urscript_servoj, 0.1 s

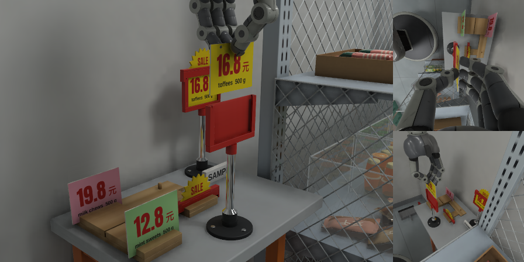R joints -1 -2 -9 83 -37 113 -37, 497 -62 318, 11 -2 -99, 98 -14 11, 0, tips 0 -10 175, 30 9 178, 0 10 177, -30 10 177. Torso joints 521. Base. Camera 167 504 363, 55 -78 -28, -82 -58 0
servoj([-0.0195, -0.0297, -0.1560, 1.4483, -0.6497, 1.9686, -0.6446])
rq_move(255)
set_thumb([0.000, -0.010, 0.175])
set_index([0.030, 0.009, 0.178])
set_middle([0.000, 0.010, 0.177])
set_ring([-0.030, 0.010, 0.177])
set_torso([0.521])
set_base([0.000, 0.000, 0.0000])

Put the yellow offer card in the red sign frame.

servoj([-0.0199, -0.0291, -0.1555, 1.4533, -0.6485, 1.9639, -0.6413])
set_thumb([0.000, 0.010, 0.165])
set_index([0.030, -0.001, 0.173])
set_middle([0.000, 0.000, 0.173])
set_ring([-0.030, -0.001, 0.173])
set_base([0.000, 0.000, -0.0001])
